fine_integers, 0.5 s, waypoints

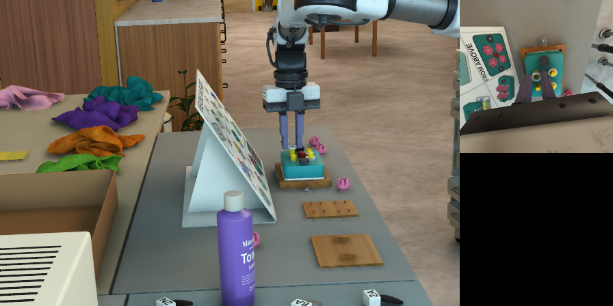R 535 -312 73, 0 0 -100, -99 10 0, 18. Base. Camera 1008 1079 497, -23 -93 -29, -97 25 -4
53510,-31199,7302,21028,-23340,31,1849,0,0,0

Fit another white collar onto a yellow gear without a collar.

53510,-31197,5972,21015,-23325,-38,1257,0,7,2
